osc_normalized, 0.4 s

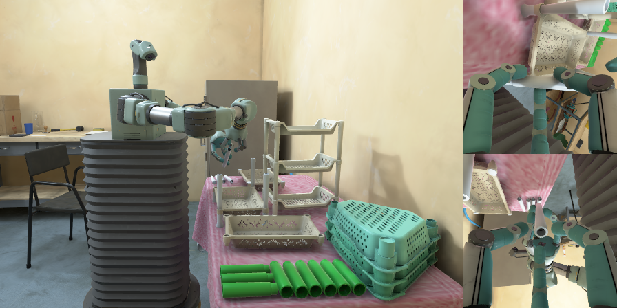R 418 -56 242, -21 67 -71, -92 11 38, 36, tips 0 -26 146, 22 13 147, -22 13 146. L 393 22 171, 24 -65 -72, 68 -41 60, 31, tips 0 29 147, 27 -12 147, -11 -6 144. Base. Camera 410 -1449 459, 1 98 -17, 100 -1 1

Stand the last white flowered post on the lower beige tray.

[-0.048, 0.179, -0.185, 0.006, -0.010, -0.006, 0.49, 0.000, 0.000, 0.000, 0.000, 0.000, 0.000, 0.000, 0.000, 0.000, 0.001, -0.004, -0.001, 0.000, 0.000, 0.000, 0.77, 0.000, 0.000, 0.000, 0.000, 0.000, 0.000, 0.000, 0.000, 0.000, 0.000, 0.000, 0.000]
